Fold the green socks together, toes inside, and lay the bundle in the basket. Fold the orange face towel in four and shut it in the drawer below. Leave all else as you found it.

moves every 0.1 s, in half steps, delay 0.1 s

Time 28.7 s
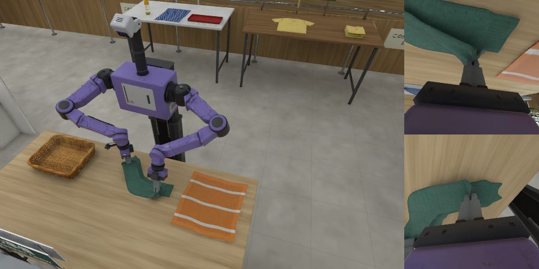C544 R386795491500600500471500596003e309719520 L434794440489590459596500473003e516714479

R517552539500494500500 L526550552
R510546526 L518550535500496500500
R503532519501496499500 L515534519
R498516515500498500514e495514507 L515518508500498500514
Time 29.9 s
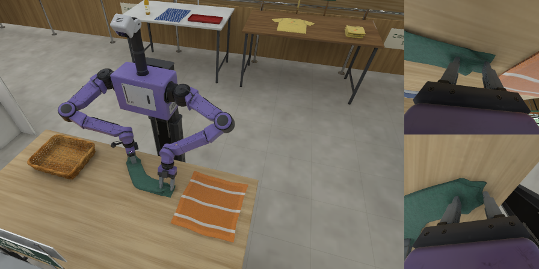C544 R387804503500600499467501595052e309724522 L445803449490591459597500477053e523715487

R495448513e490470501 L512468495527500494500
R494448517e487470504 L514460495534500493505
R495464513e491480502 L516462496534500493500
L513470499529500493500
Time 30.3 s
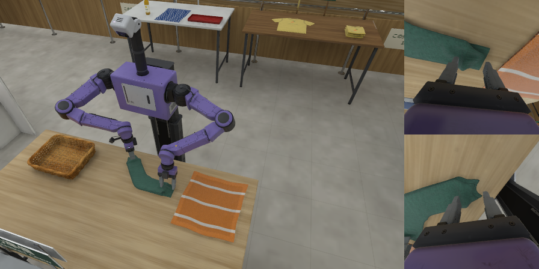C544 R386796505500600499468501595052e307720523 L447797448494597475597500477058e524713487

L508482500519500497500
hold
hold
hold
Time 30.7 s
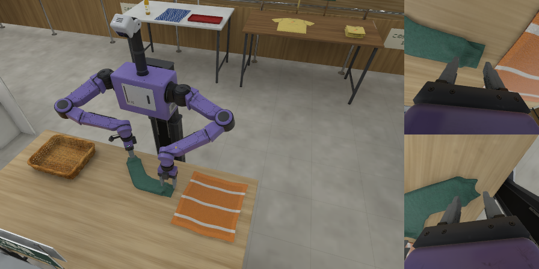C544 R386794506500600500468500595052e306719523 L448794448496599485597500477058e523711486

hold
R500512497500496500500 L499510499506504497500
R500528492500492500500 L497522494513508496503
R500544489500488500500 L498536491519512494500
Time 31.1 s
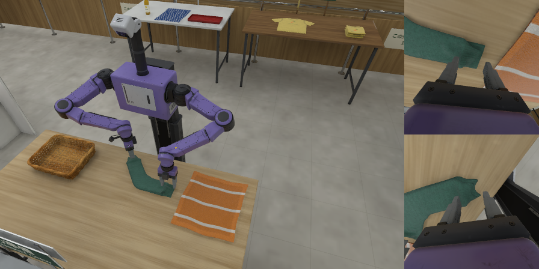C544 R386795506500600500466500594052e306719523 L448795448497599487597500476058e523711486

R499550487500486500500 L496544490521514494504
R498546491e507530505 L496548493517512495500
R500536494500494500500e504526504 L497544497513508496500
R502522496 L493530501
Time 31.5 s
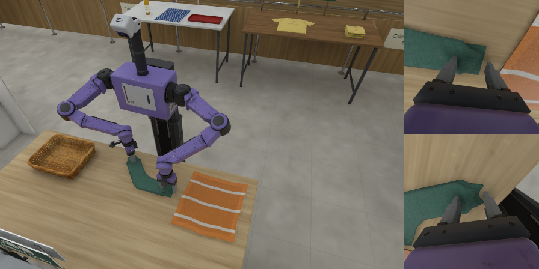C544 R386803504500600500460500592052e308723523 L448803446500600498595500469065e517713481

R505510490500498500490 L487514504503500500487
R505508487 L484510506
R506508483503500500482 L483508505500500500486
R506508486 L481508506
